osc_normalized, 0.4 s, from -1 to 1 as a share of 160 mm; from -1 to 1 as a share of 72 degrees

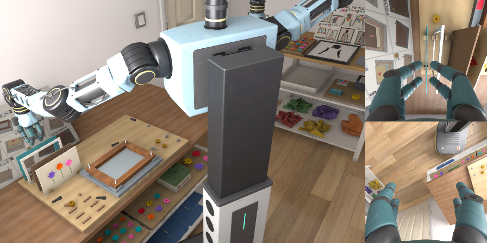R 341 -369 425, 0 0 -100, 0 100 0, 112, tips 19 -66 131, 19 66 131, -19 66 131, -19 -66 131. L 447 600 177, 0 0 -100, -89 -46 0, 14, tips 19 15 131, 19 -15 131, -19 -15 131, -19 15 131. Base. Camera -734 470 904, 76 -34 -55, -43 -90 -4

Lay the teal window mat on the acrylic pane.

[0.000, 0.000, 0.000, 0.000, 0.000, 0.000, -1.00, 0.000, 0.000, 0.000, 0.000, 0.000, 0.000, 0.000, 0.000, 0.000, 0.000, 0.000, 0.000, -0.006, -0.005, -0.146, 0.000, 0.000, 0.000, 0.75, 0.000, 0.000, 0.000, 0.000, 0.000, 0.000, 0.000, 0.000, 0.000, 0.000, 0.000, 0.000, 0.000, 0.000, 0.000]
